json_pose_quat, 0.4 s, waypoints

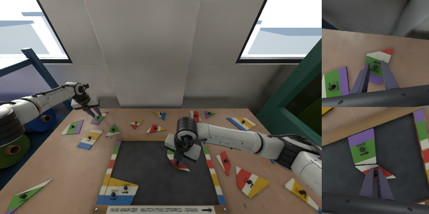R 358 -82 32, 0 0 -100, -47 -88 0, 12. L 664 440 35, 25 7 -97, 26 -97 0, 31. Base. Head 0 42. Camera 154 0 567, 74 0 -67, 0 -100 0
{"right": {"position": [0.358, -0.082, 0.032], "rotation": [0.002, 0.971, -0.240, 0.001], "gripper": 0.012}, "left": {"position": [0.664, 0.440, 0.035], "rotation": [0.019, -0.983, -0.131, -0.129], "gripper": 0.031}, "base": [0.000, 0.000, 0.000], "head": [0.001, 0.733]}

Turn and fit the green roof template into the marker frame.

{"right": {"position": [0.361, -0.082, 0.027], "rotation": [0.001, 0.971, -0.240, 0.002], "gripper": 0.000}, "left": {"position": [0.663, 0.440, 0.023]}}
